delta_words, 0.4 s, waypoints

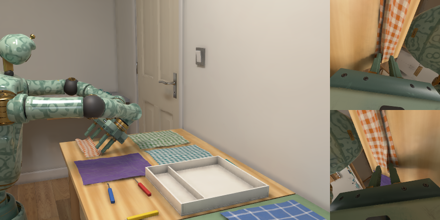R -288 491 1475, -65 71 -28, 65 71 28, 22. L -381 490 1669, -66 70 -27, -64 -71 -28, 22. Base. Camera 521, 0 21 98, 100 1 0

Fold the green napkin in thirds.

R right 11 up 9 away 5 tipaway 0 open 7 L right 11 up 9 away 4 open 7 B500500500
